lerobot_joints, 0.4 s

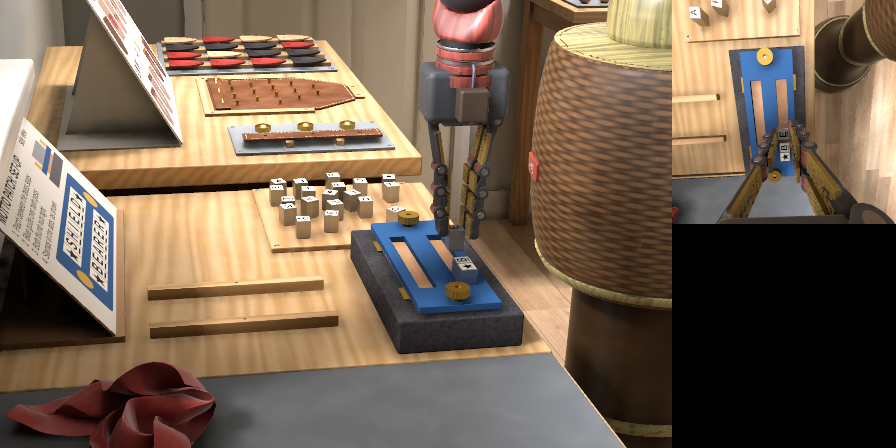R joints -47 15 40 100 -1 26 -50, 358 352 100, 0 -2 -100, -99 -15 1, 18. Torso joints 261. Camera 527 1555 555, -2 -93 -36, -100 2 1
{"j1.pos": -47.2, "j2.pos": 15.0, "j3.pos": 39.8, "j4.pos": 99.7, "j5.pos": -1.3, "j6.pos": 26.2, "j7.pos": -50.2, "grip.pos": 14, "t1.pos": 260.6}

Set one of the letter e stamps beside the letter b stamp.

{"j1.pos": -47.3, "j2.pos": 16.0, "j3.pos": 40.5, "j4.pos": 99.1, "j5.pos": -0.3, "j6.pos": 24.6, "j7.pos": -51.5, "grip.pos": 10, "t1.pos": 260.5}
